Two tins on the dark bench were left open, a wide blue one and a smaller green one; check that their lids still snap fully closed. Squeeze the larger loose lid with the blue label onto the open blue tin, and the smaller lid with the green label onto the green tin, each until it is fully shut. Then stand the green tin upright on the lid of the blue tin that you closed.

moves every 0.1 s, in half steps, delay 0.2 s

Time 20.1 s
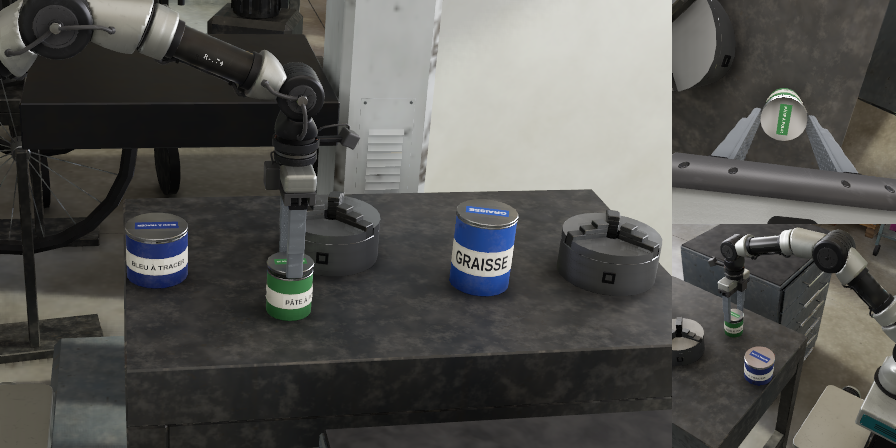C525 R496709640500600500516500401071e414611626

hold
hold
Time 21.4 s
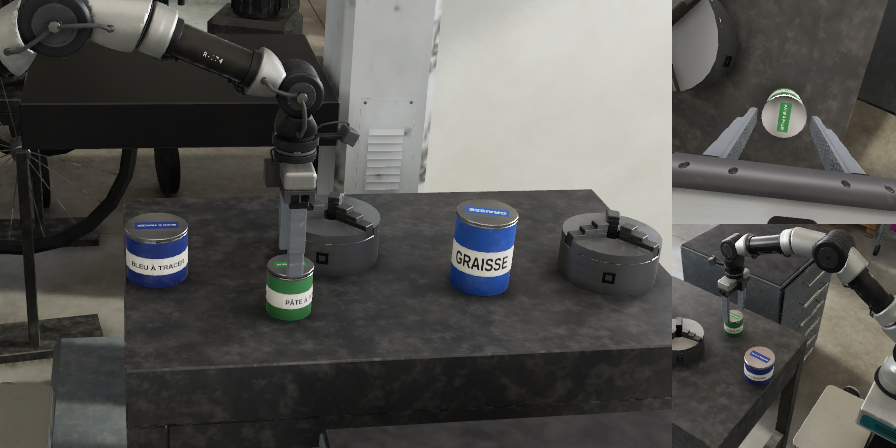C525 R496707640500600500516500401082e413610626

hold
R500500500500500500460
R500500500500500500460
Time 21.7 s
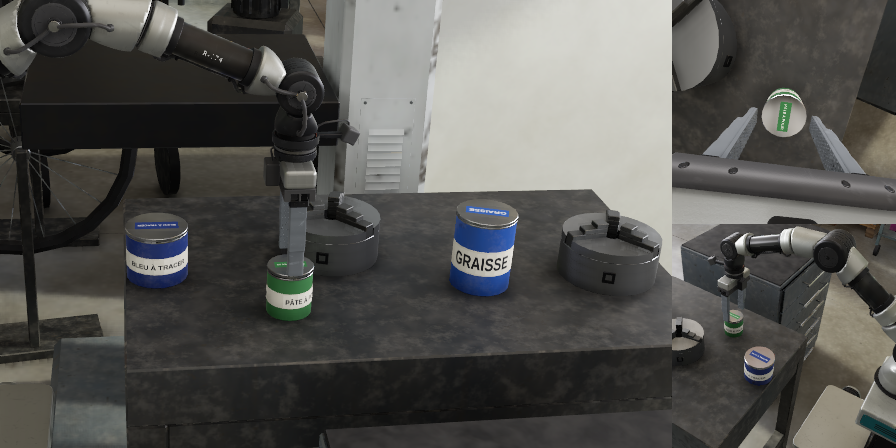C525 R496707640500600500516500401082e413610626

R500500500500500500463
hold
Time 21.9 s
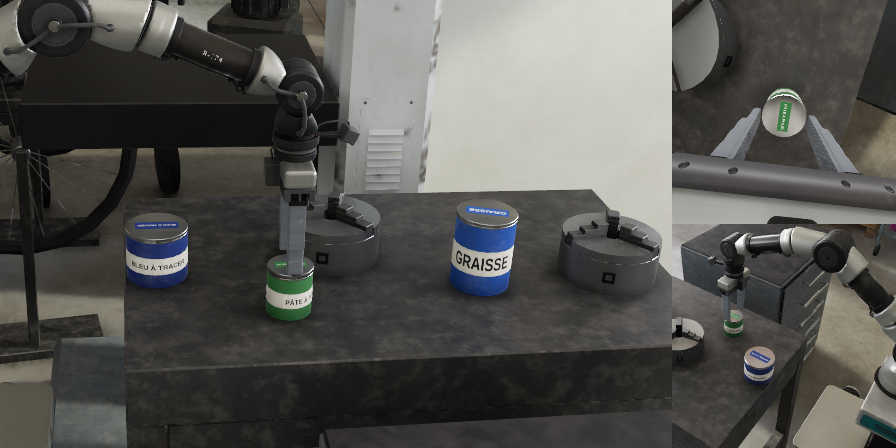C525 R496707640500600500516500401061e413610626

hold
R500506500
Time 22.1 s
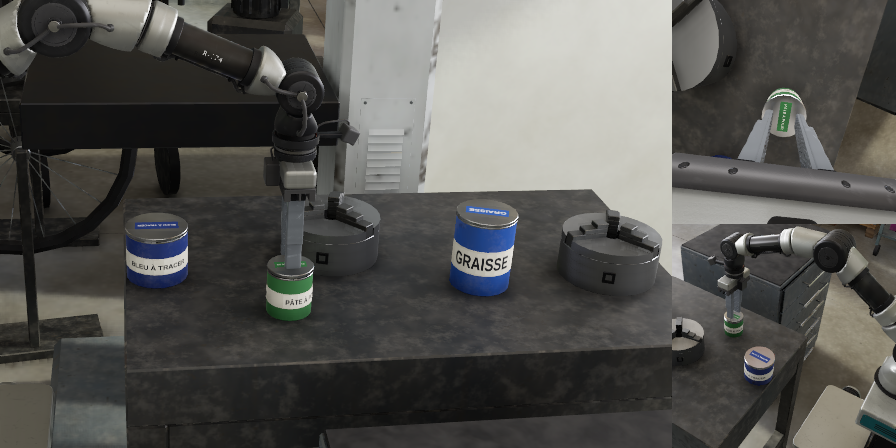C525 R496707640500600500516500401035e413610626

R500514500
R500522500
R498526500
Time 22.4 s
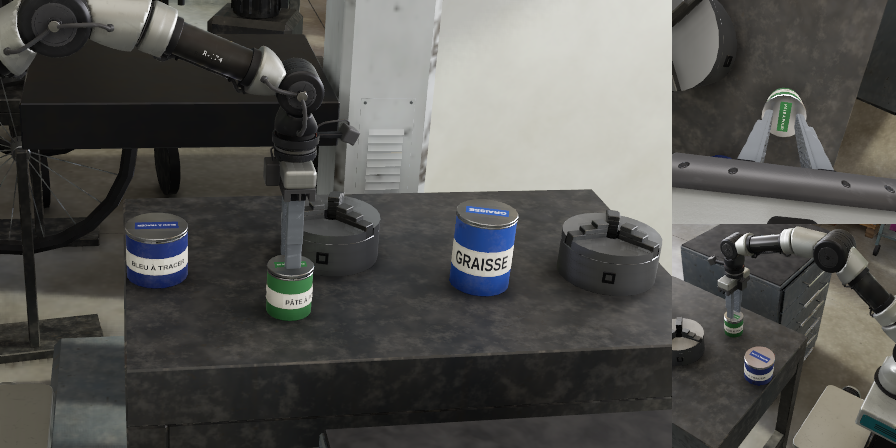C525 R496707640500600500516500401035e413610626

R498528500
R496536501
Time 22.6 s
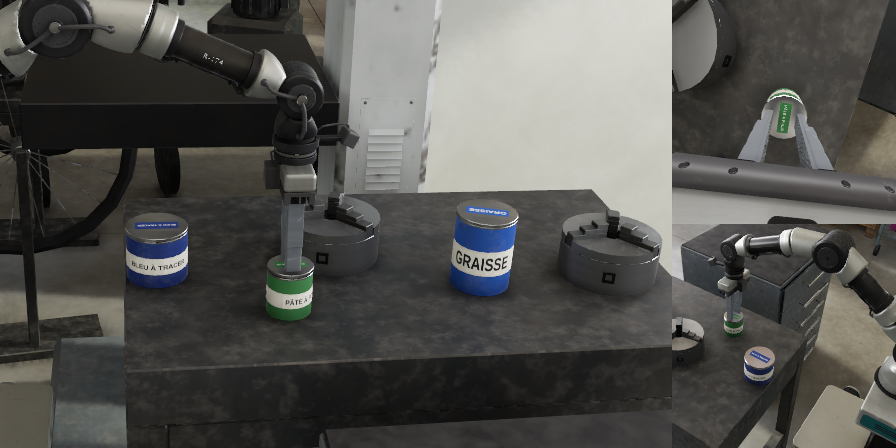C525 R496709640500600500516500401035e414610626

R496542499
R496546501
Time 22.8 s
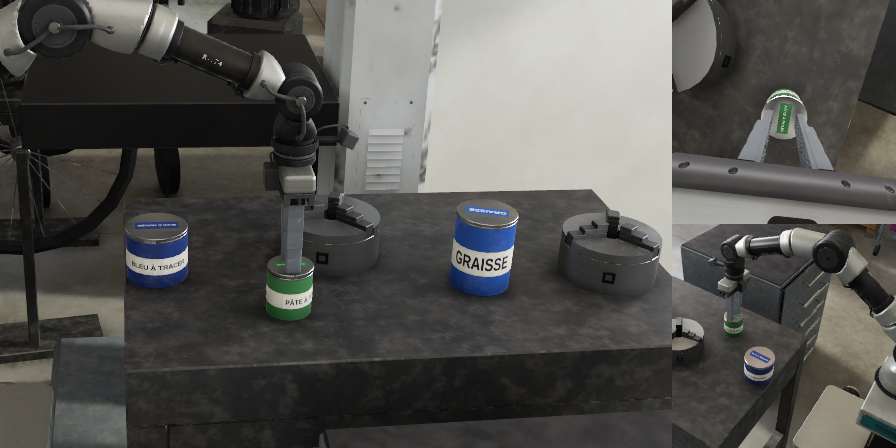C525 R496709640501600500516500401035e414610626

R496548501
hold
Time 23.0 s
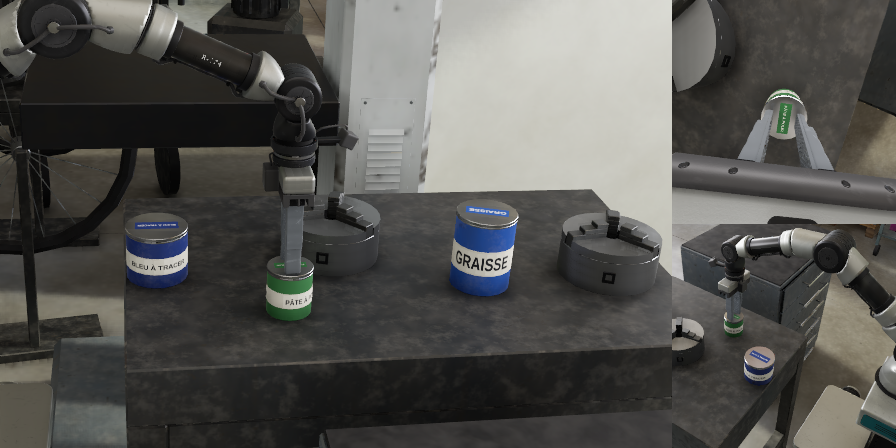C525 R496709640501600500516500401035e414610626

hold
R498534500
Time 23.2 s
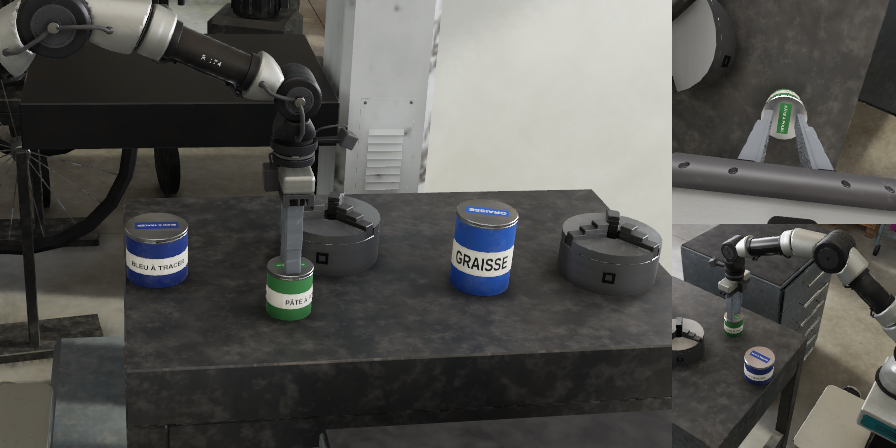C525 R496709640501600500516500401035e414611626

R498518500
R500500500
R500484500
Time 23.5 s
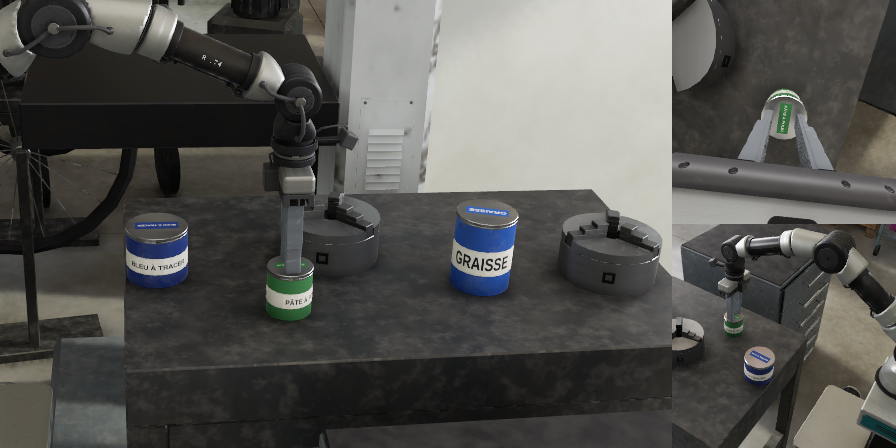C525 R496709640501600500516500401035e414611626

R500480500
hold
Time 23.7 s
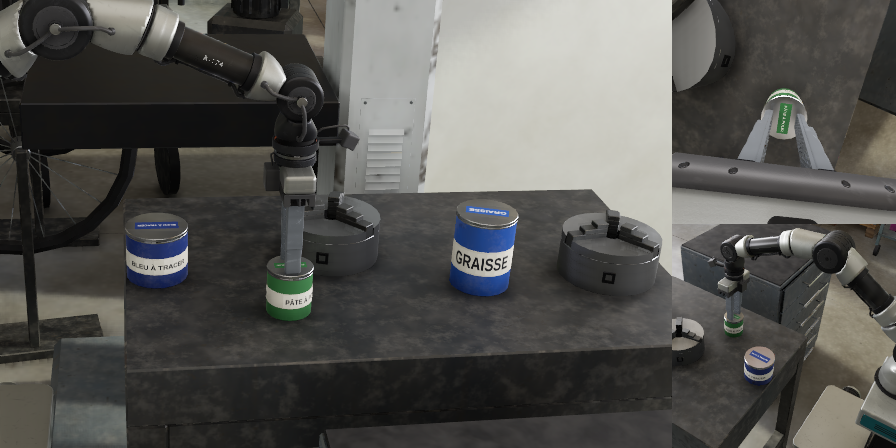C525 R496709640500600500516500401035e414611626

hold
hold
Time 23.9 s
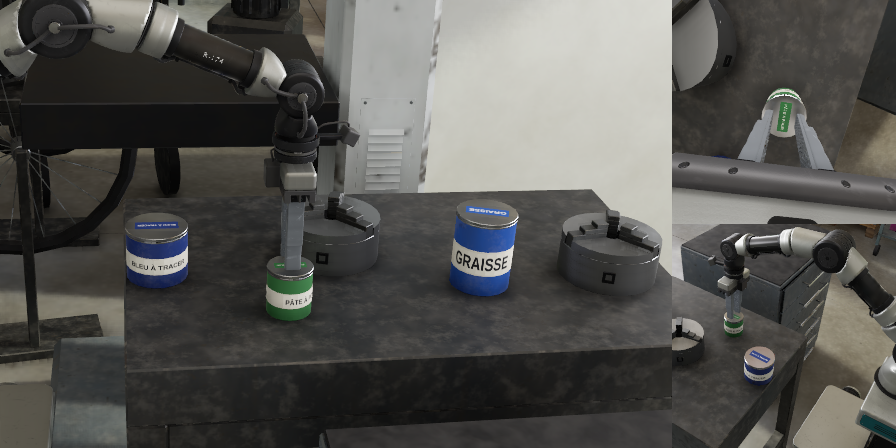C525 R496707640500600500516500401035e413610626

hold
R500500500500500500540
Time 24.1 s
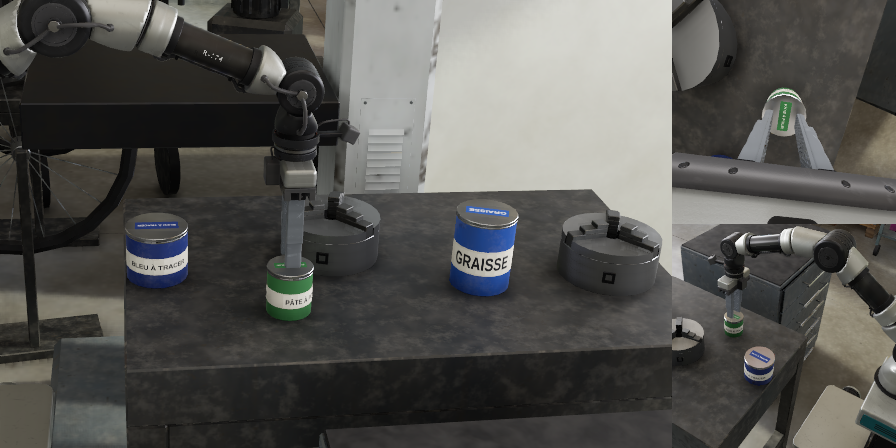C525 R496707640500600500516500401035e413610626

R500500502500500500540
R500500500500500500540
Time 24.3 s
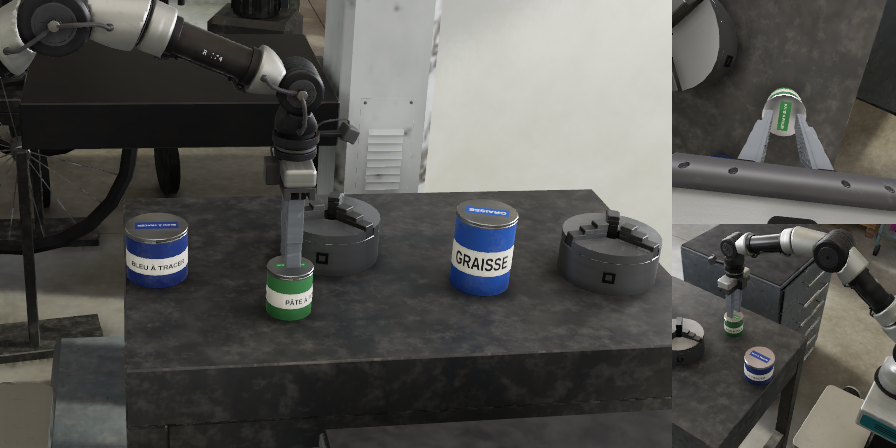C525 R496706640500600500516500401037e413610626

R500500500500500500531
R500500500
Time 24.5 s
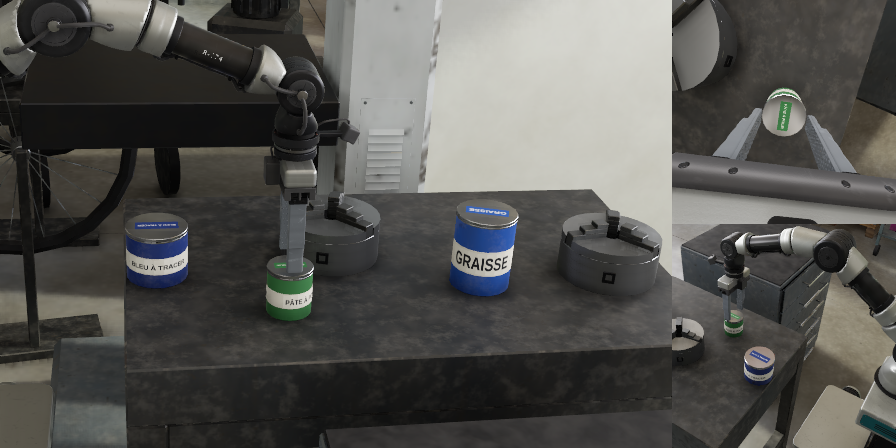C525 R496706640500600500516500401087e413610626

hold
R500502500
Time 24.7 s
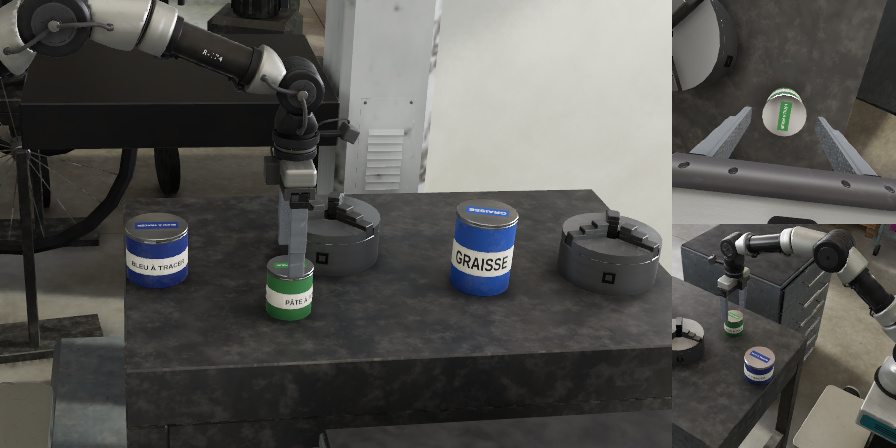C525 R496706640500600500516500401100e413610626

R500516500
R500532500
R500548500
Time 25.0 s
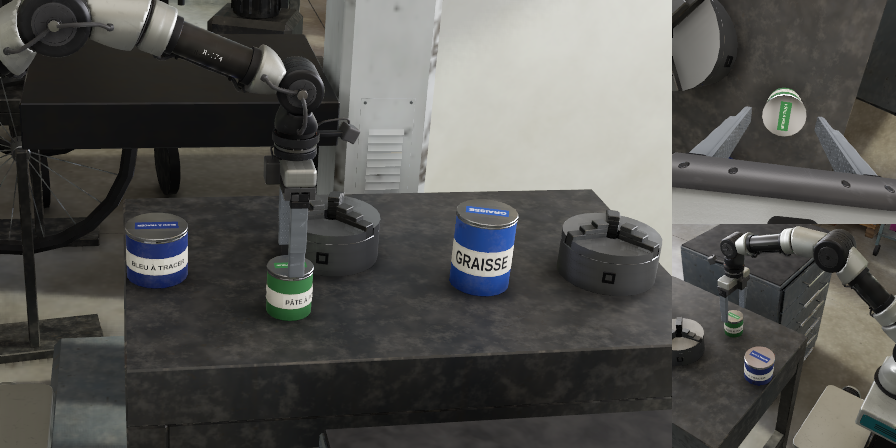C525 R496707640500600500516500401100e413610626

R500554500
R500548500
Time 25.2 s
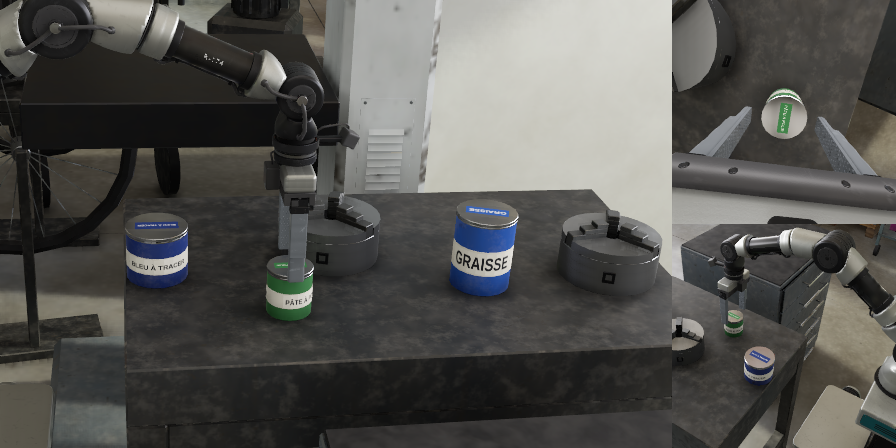C525 R496711640500600500516500401100e414611626

R500538500
R500524500
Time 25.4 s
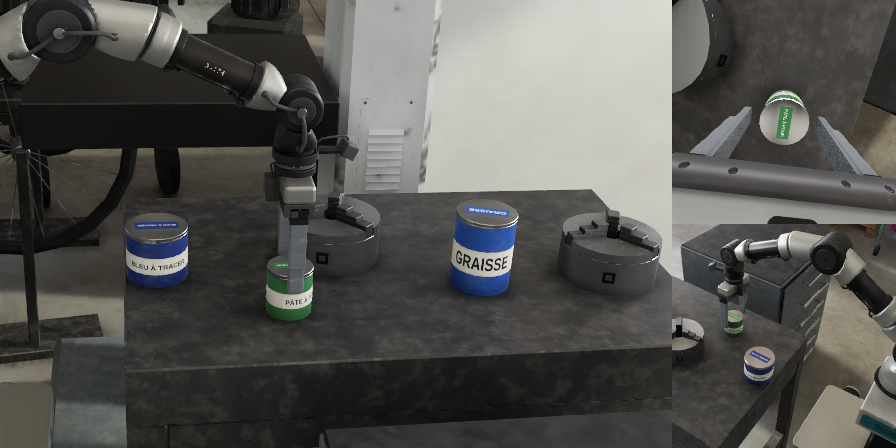C525 R496715640500600500516500401100e415613626

hold
hold
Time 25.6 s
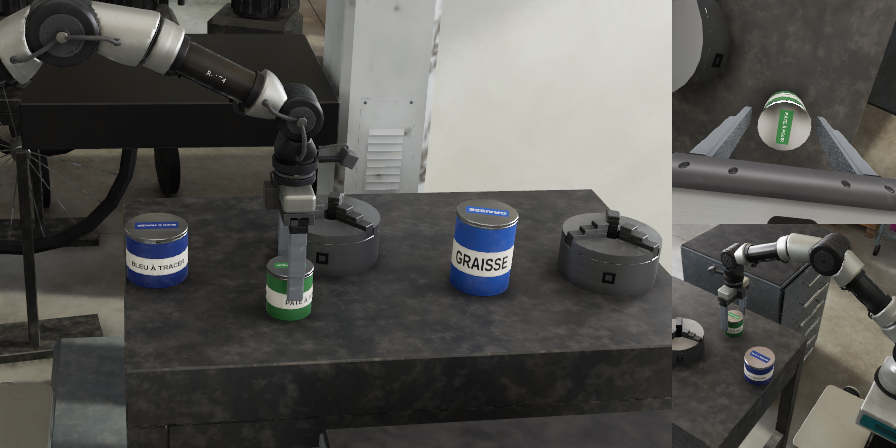C525 R496718640500600500516500401100e416614626

hold
R500500500500500500460
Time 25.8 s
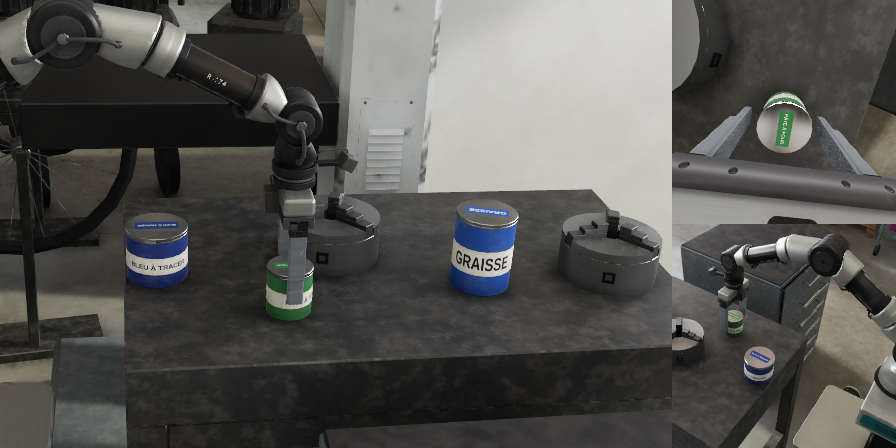C525 R496718640500600500516500401100e416614626

R500500500500500500460
R500500500500500500460
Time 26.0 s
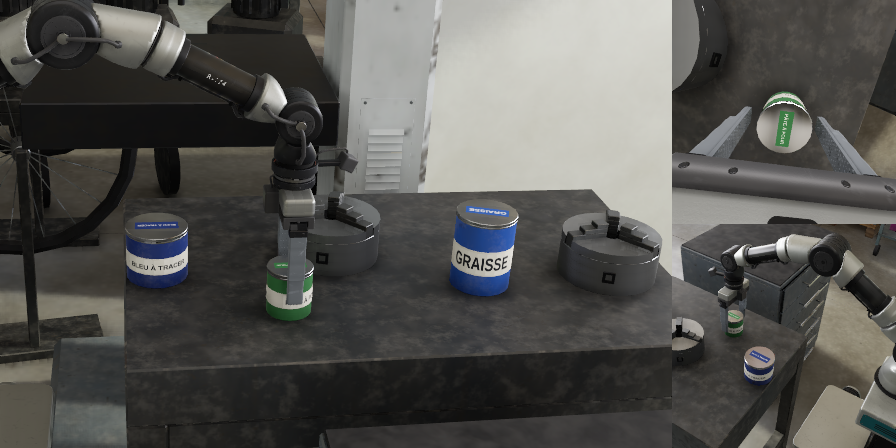C525 R496718640500600500516500401100e416614626

R500500500500500500460
R500496500500500500490
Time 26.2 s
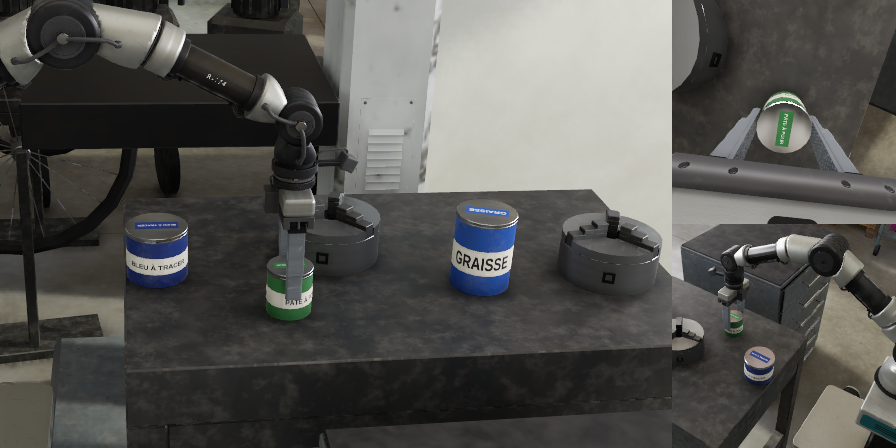C525 R496718640500600500516500401071e416614626

R500478500500500500490
R496452501500500500490
R484422508
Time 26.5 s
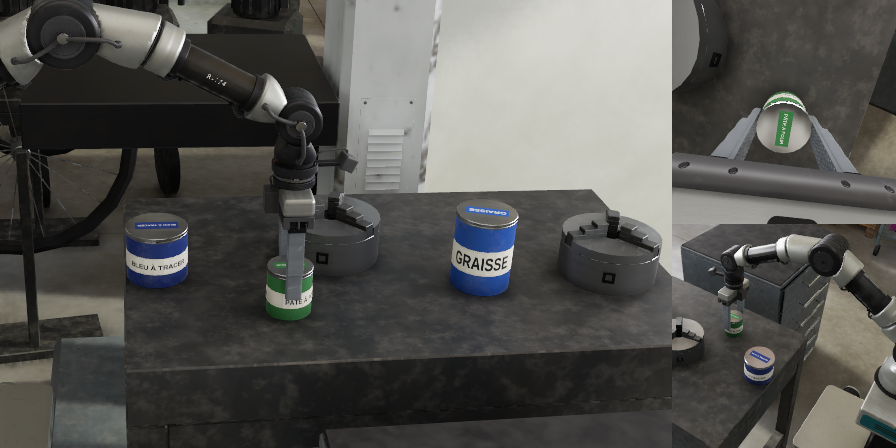C525 R496718640500600500516500401071e415614626

R463402518
R435404529
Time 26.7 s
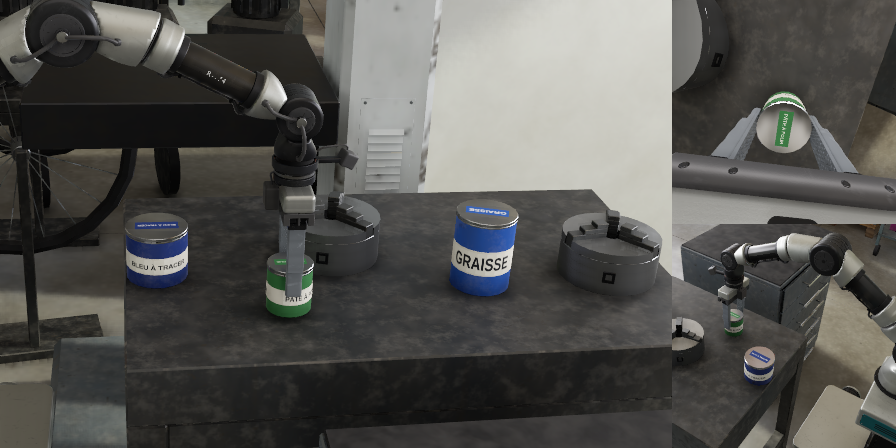C525 R496714640500600500516500401071e414611626

R413414539
R394434545
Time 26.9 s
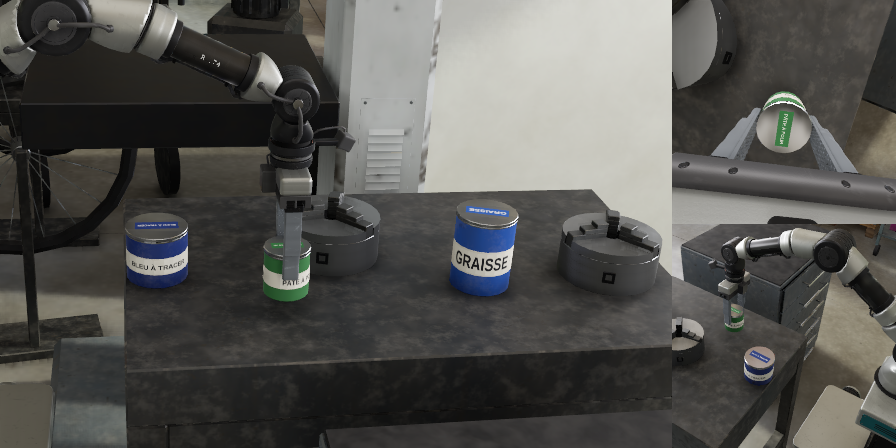C525 R494708641500600500516500401071e412608627

R389446549
R390458548
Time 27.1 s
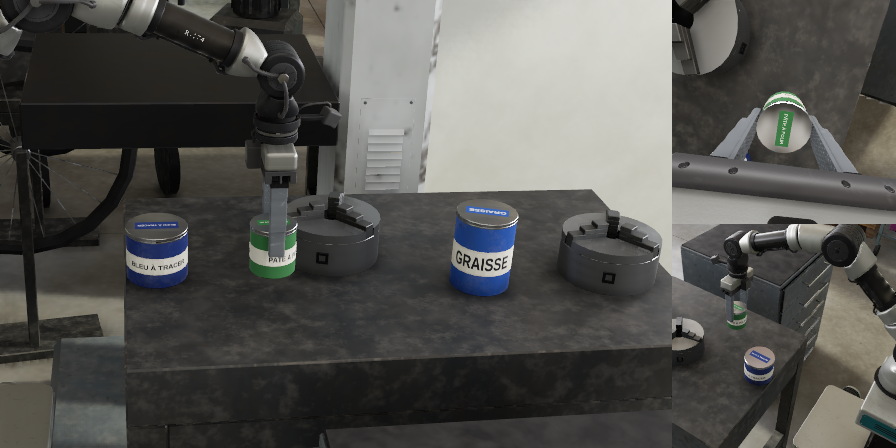C525 R485698645501600500516500401071e401596628

R400464544
R416472536
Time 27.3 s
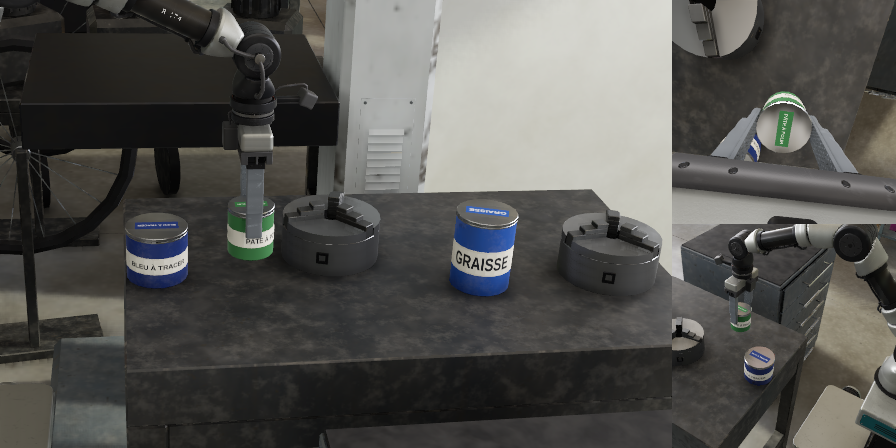C525 R477695648500600500516500401071e397593628

R433478527
R459486517
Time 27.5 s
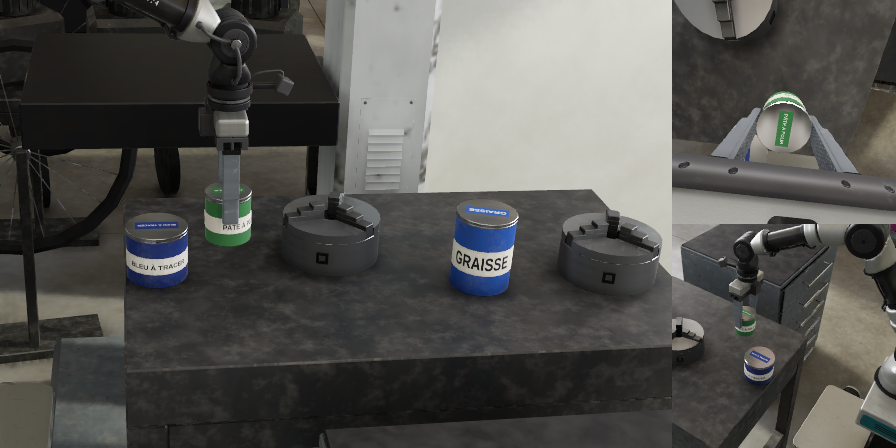C525 R467691653500600500516500401071e388585629

R480494509
hold
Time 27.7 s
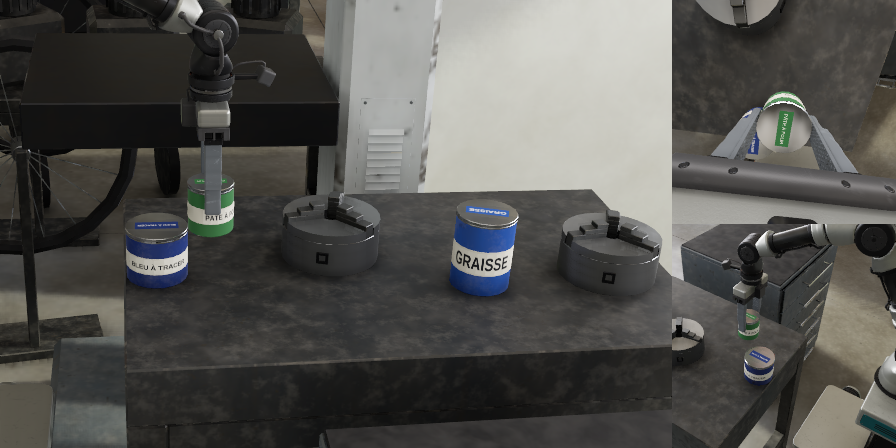C525 R462690655500600500516500401071e385584629

hold
R500498500
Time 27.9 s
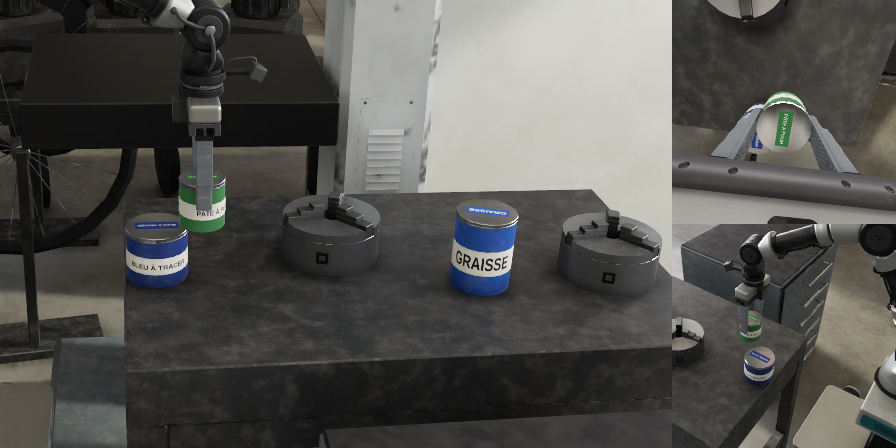C525 R460689656500600500516500401071e384583629

hold
R491498504
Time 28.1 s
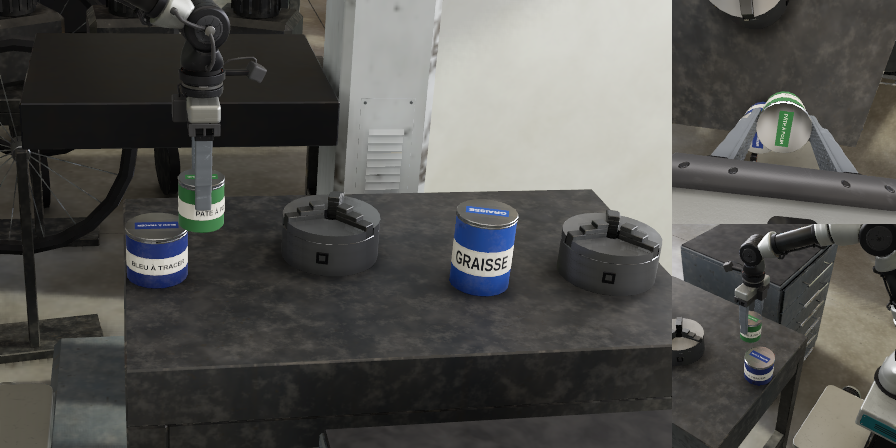C525 R460690656500600500516500401071e384583629

R472498511
R448496523
R429496530
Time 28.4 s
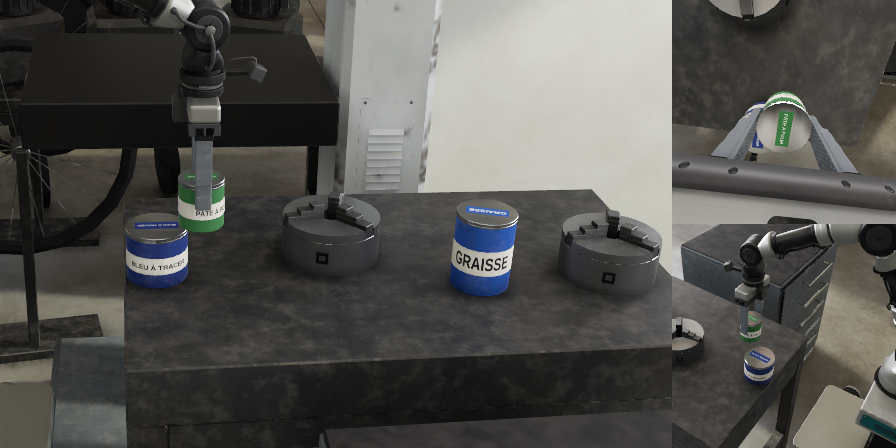C525 R459690656500600500516500401071e384583629

R424500534
R427504531
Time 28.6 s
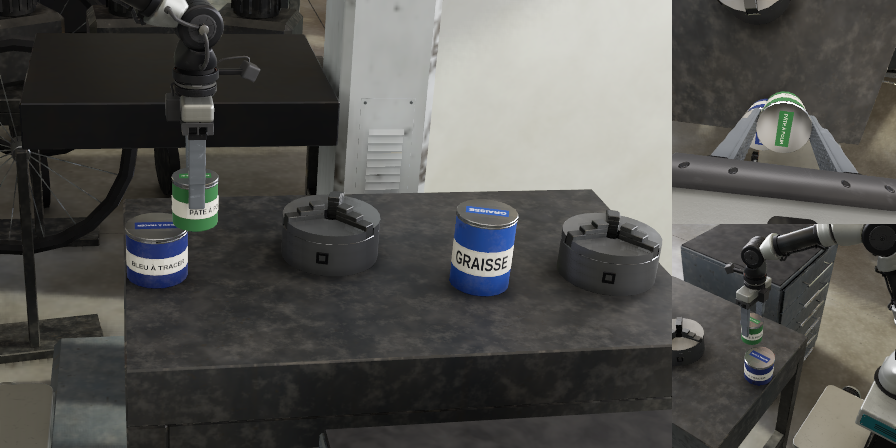C525 R454689659500600500516500401071e379580629

R442510525
R459518517
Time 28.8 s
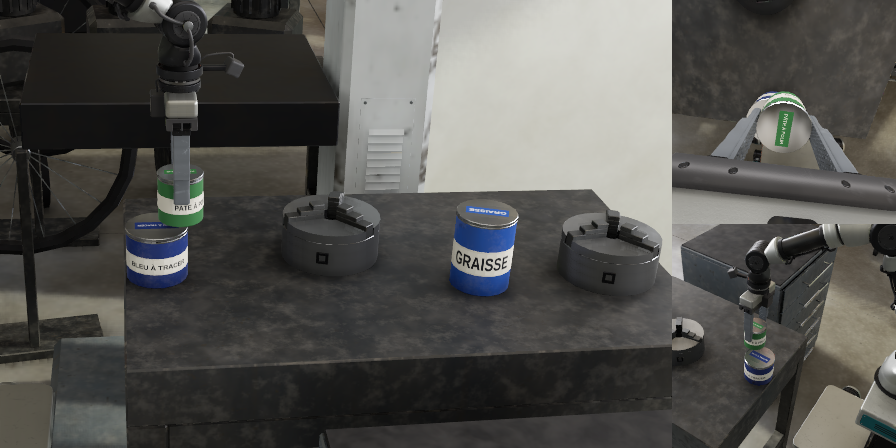C525 R448690662500600500516500401071e375579629

R475522508
R488522503
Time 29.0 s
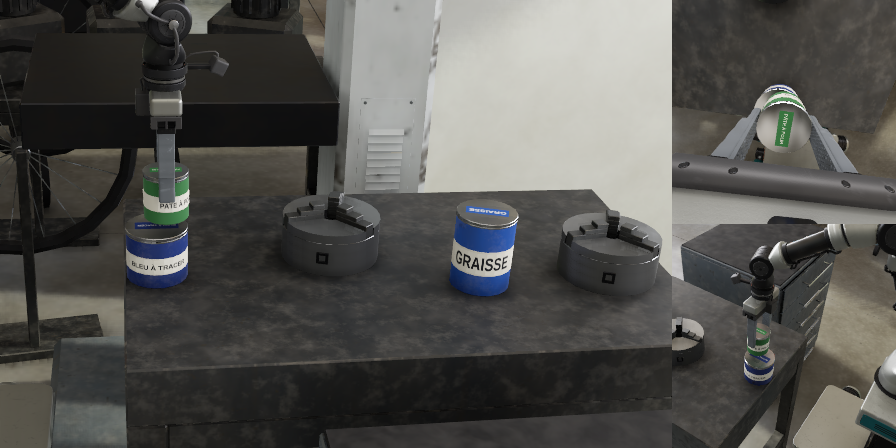C525 R443691664500600500516500401071e373578629

R496518501
R498514500
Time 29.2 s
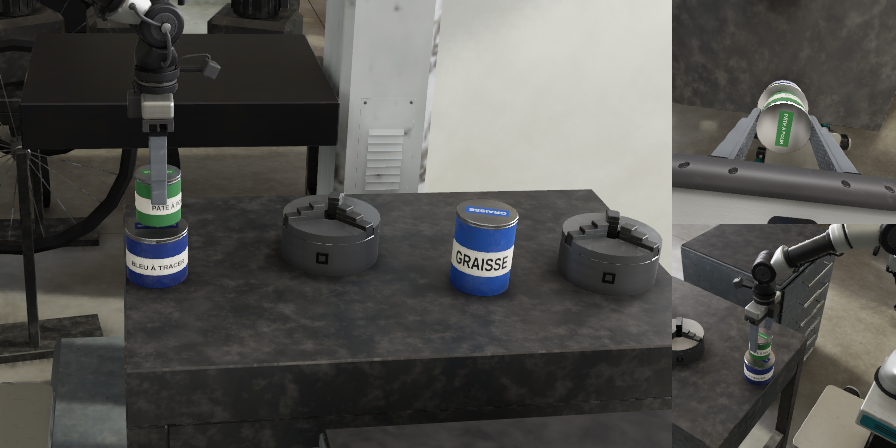C525 R441693664500600500516500401071e373578629

R500510500
hold
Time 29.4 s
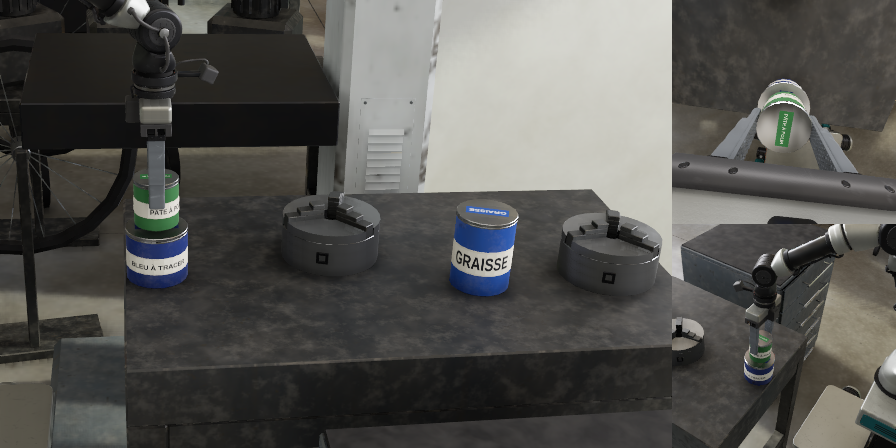C525 R441695665500600500516500401071e374578630

hold
R500504500500500500529
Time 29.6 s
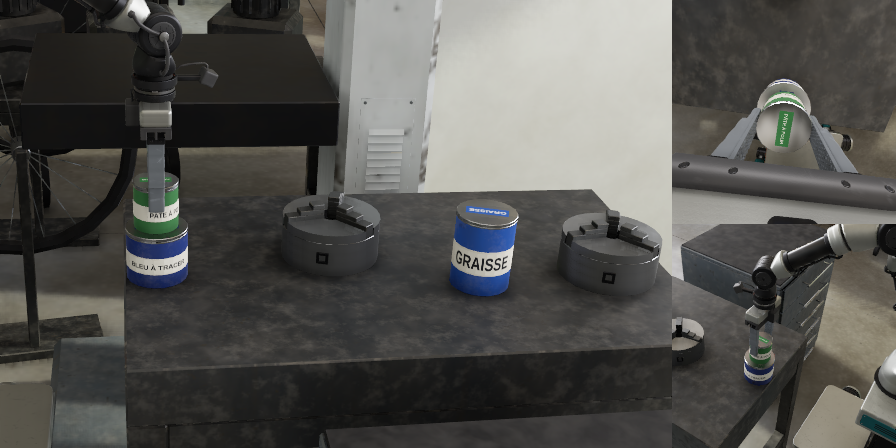C525 R440695665500600500516500401071e374578630

hold
R500502500
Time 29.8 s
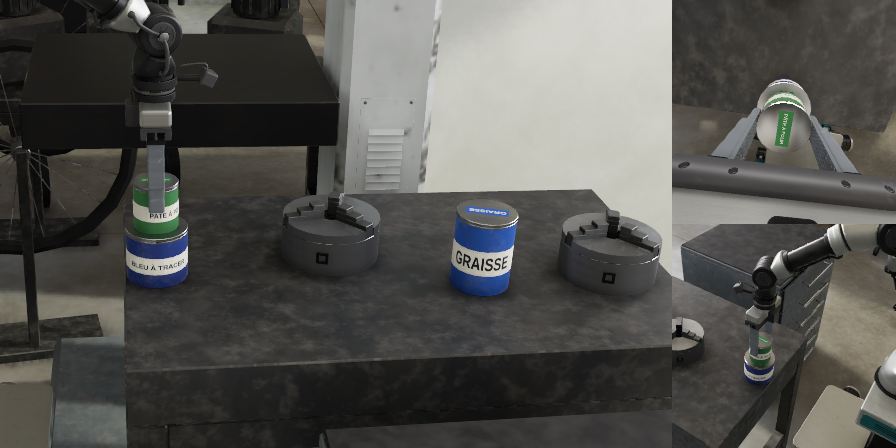C525 R440695665500600500516500401073e374578630

hold
R500496500
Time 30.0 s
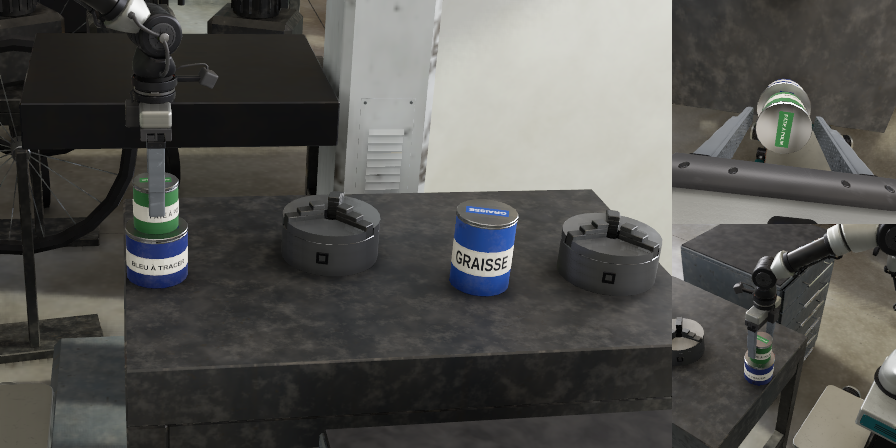C525 R440696665500600500516500401100e374578630

R500480500
R500458500
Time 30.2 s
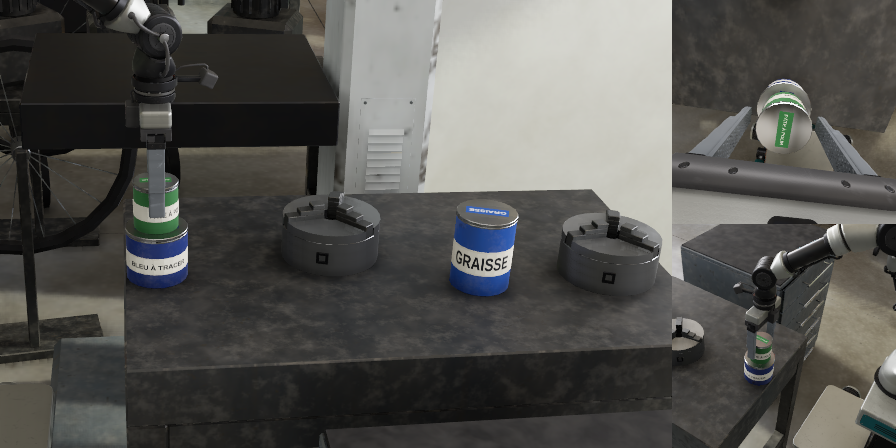C525 R440696665500600500516500401100e374578630

R500430500
R500410500
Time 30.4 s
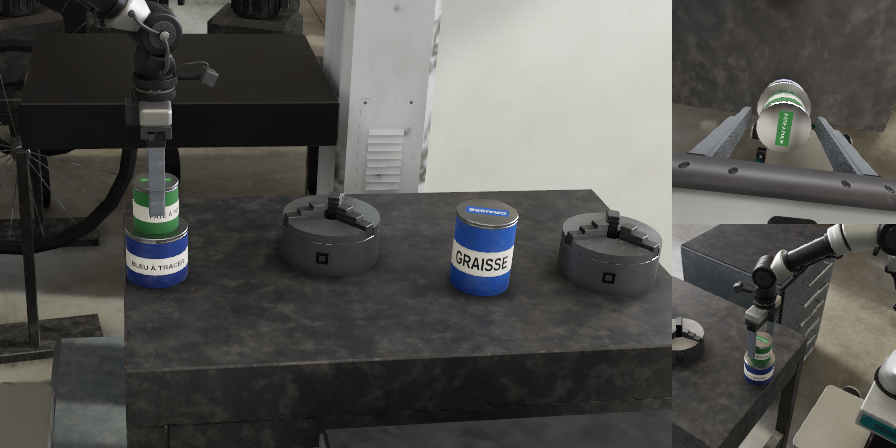C525 R441693665500600500516500401100e373578629

R500400500
R500404500
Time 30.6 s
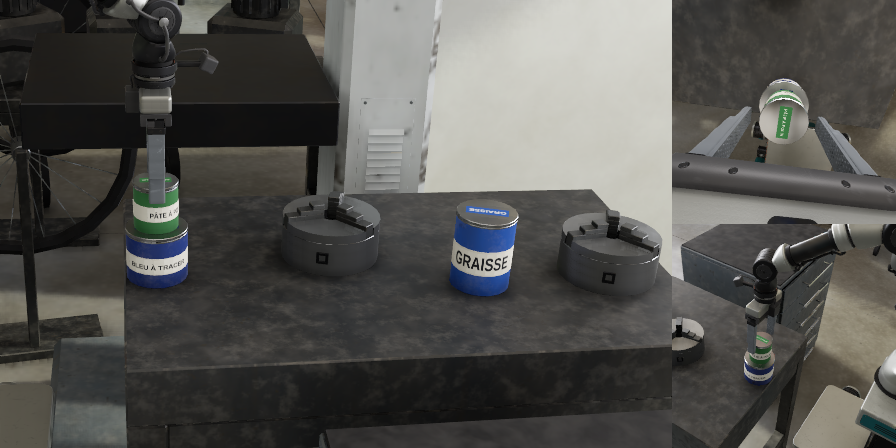C525 R441686665500600500516500401100e370576628

R500418500
R500436500
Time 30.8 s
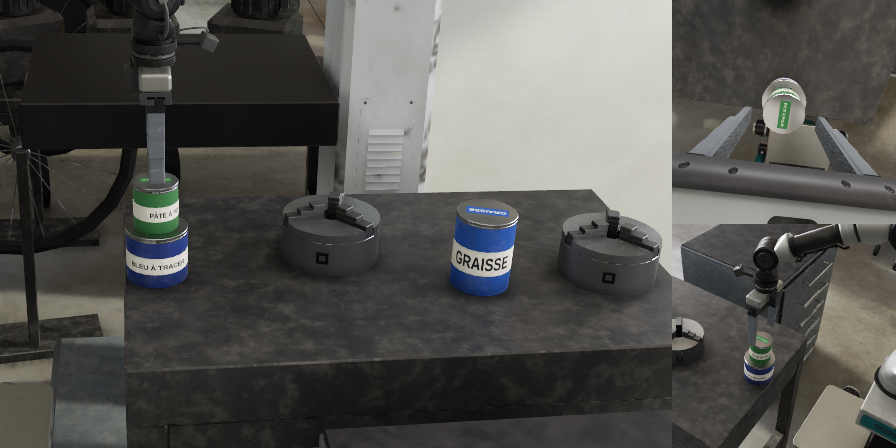C525 R441677665500600500516500401100e367575627

R500460500
R500480500
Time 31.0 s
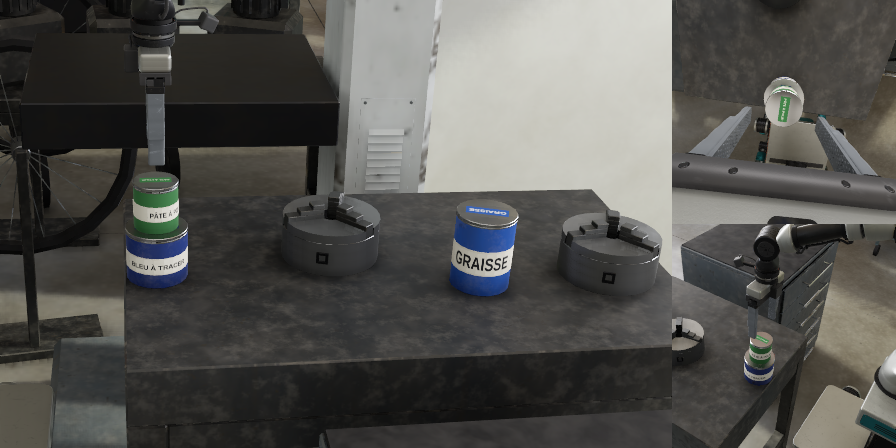C525 R441672665500600500516500401100e366575626

hold
hold
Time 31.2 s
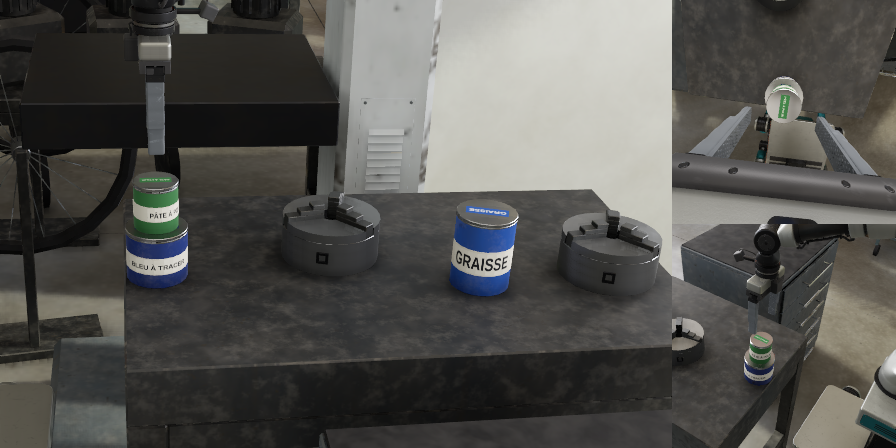C525 R441668665500600500516500401100e365574626

hold
hold
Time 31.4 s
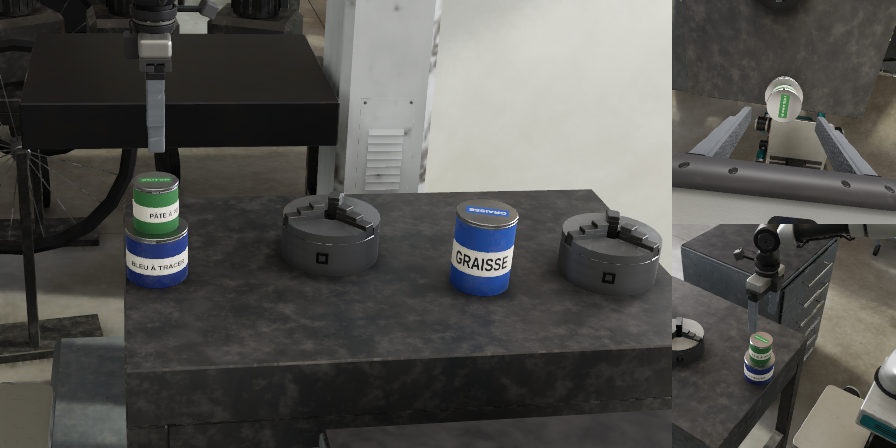C525 R441668665500600500516500401100e365574626

hold
hold
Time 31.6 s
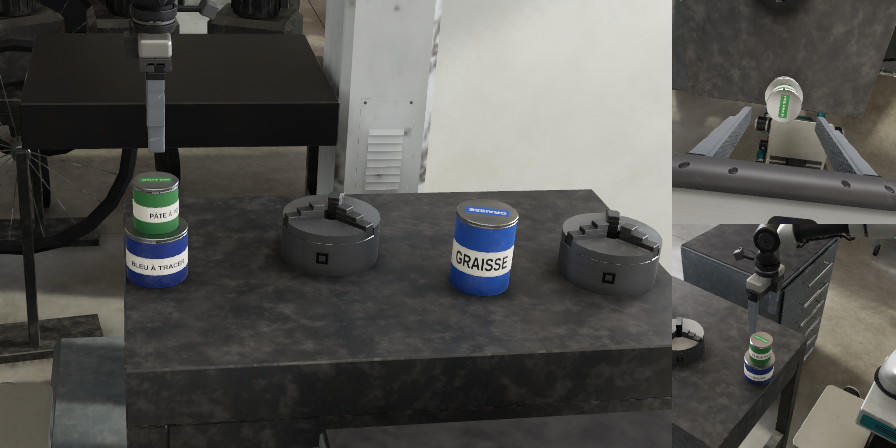C525 R441668665500600500516500401100e365574626

hold
hold
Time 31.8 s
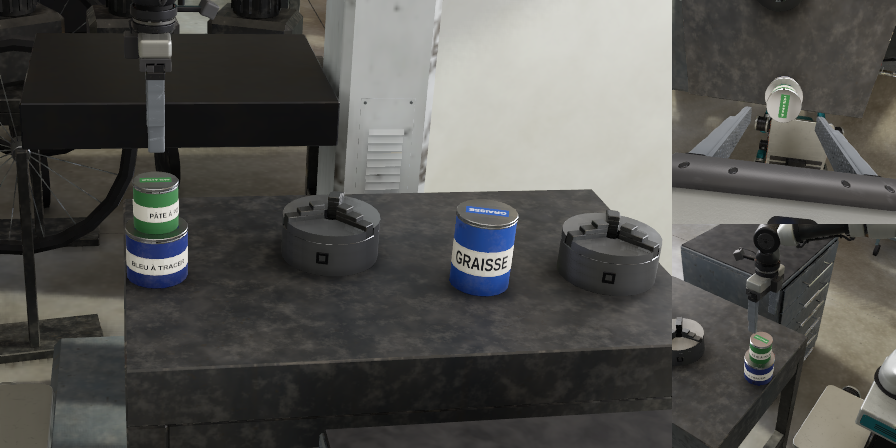C525 R441668665500600500516500401100e365574626

hold
hold
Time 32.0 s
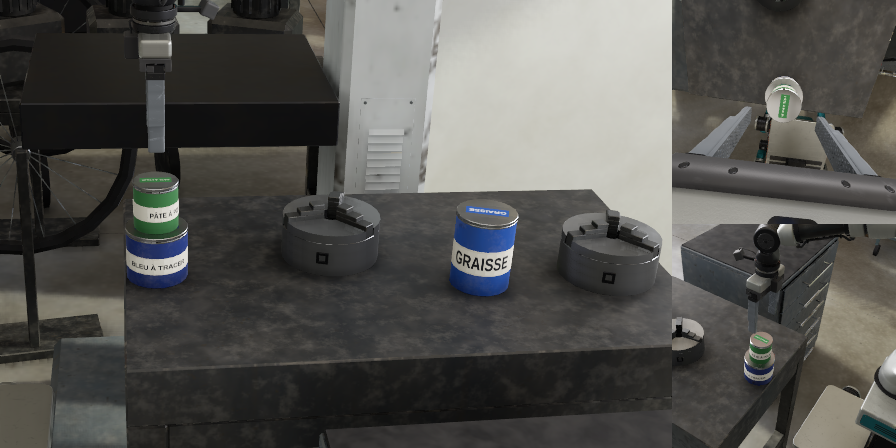C525 R441668665500600500516500401100e365574626

done
